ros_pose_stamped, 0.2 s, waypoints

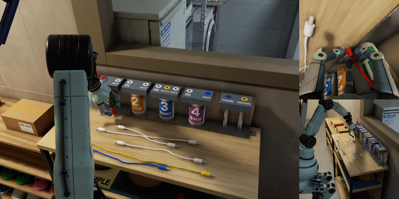R 511 202 48, 34 -16 -93, 94 15 31, 32, tips 0 -25 147, 21 12 147, -20 12 147. Base. Camera -277 -303 718, 76 31 -57, 34 -94 -5
pose: {position: {x: 0.5111, y: 0.2019, z: 0.0477}, orientation: {x: 0.649, y: 0.736, z: 0.052, w: 0.182}}
gripper: {position: 0.0325}
thumb: {thumb_x: 0.0000, thumb_y: -0.0245, thumb_z: 0.1470}
index: {index_x: 0.0213, index_y: 0.0124, index_z: 0.1470}
middle: {middle_x: -0.0204, middle_y: 0.0119, middle_z: 0.1471}
base: {forward: 0.0000, left: 0.0000, turn_left: 0.000}

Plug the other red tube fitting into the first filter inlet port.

pose: {position: {x: 0.5170, y: 0.2001, z: 0.0397}, orientation: {x: 0.649, y: 0.736, z: 0.055, w: 0.183}}
gripper: {position: 0.0323}
thumb: {thumb_x: 0.0000, thumb_y: -0.0243, thumb_z: 0.1470}
index: {index_x: 0.0211, index_y: 0.0124, index_z: 0.1471}
middle: {middle_x: -0.0204, middle_y: 0.0117, middle_z: 0.1472}
base: {forward: -0.0001, left: 0.0000, turn_left: 0.000}
